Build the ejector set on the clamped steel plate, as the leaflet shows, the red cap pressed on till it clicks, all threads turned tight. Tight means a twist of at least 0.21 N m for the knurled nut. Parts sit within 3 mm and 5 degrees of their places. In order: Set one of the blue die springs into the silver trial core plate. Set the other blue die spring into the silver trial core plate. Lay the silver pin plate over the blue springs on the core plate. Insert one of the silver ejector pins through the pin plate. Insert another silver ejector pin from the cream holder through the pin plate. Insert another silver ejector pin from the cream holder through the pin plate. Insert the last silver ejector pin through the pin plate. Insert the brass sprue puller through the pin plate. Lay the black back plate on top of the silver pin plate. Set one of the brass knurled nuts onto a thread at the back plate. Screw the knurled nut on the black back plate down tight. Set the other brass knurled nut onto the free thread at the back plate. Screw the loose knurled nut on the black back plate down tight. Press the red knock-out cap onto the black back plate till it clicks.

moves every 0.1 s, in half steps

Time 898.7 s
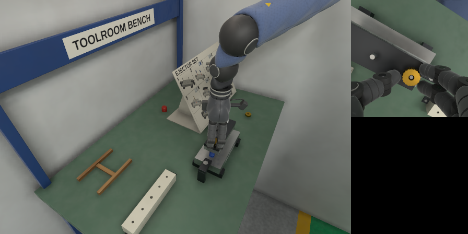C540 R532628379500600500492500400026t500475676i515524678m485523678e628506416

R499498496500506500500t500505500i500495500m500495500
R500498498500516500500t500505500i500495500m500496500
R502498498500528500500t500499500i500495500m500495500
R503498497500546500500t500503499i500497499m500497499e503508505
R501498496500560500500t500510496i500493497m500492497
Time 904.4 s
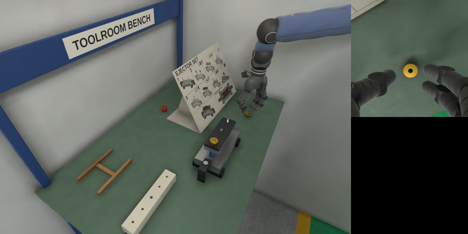C540 R586652454501600500590500544042t500467676i515531678m485532678e685536424

R503552497e498530508
R501532496e501526506
R501514496
hold
Ri500501500
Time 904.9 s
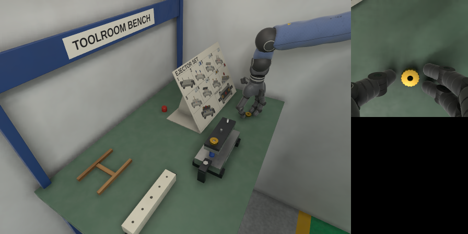C540 R586658454500600500590500544042t500467676i515531678m485532678e685540425

hold
Rt500503500i500496500m500496500
Rt500504500m500495500
hold
Rt500504500i500496500m500495500
Rt500504500i500496500m500495500
Ri500496500
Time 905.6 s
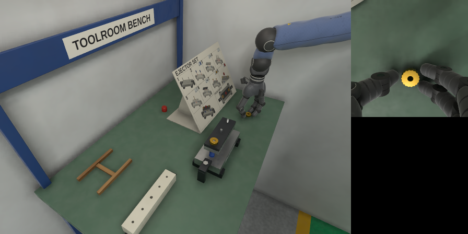C540 R586658454500600500590500544031t500472676i515526678m485524678e685541425

Rt500504500i500496500m500495500
Ri500496500m500496500
Rt500504500i500496500m500496500
Rt500504500i500496500m500496500
Ri500496500m500495500
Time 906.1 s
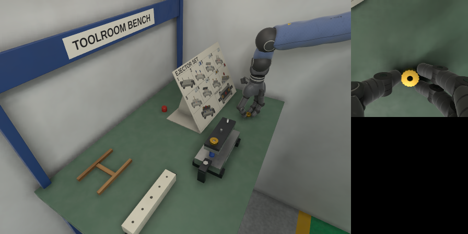C540 R586658454500600500590500544022t500476676i515520678m485520678e686541425

Rt500504500i500496500m500499500
Rt500499500i500496500m500501500
Ri500496500
Rt500504499i500498499m500496499
Rt500512496i500494497m500490497
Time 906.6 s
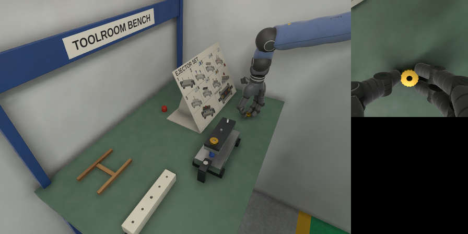C540 R586658454500600500590500544020t500476676i515517678m485518678e686541425

Rt500519493i500489495m500486495
Rt500519493i500488495m500486495
R501498496
R501484496i500488496
R497466493500498500500
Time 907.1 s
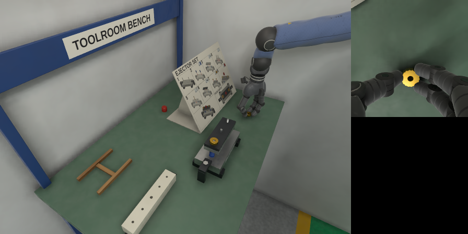C540 R586656454500600500590500545016t500479675i515517677m485518678e686541425

R488446481500488500500
R477434466500476500500
R464426451500466500500
R457428443500458500500e472458496
R456436441500452500500e464458496
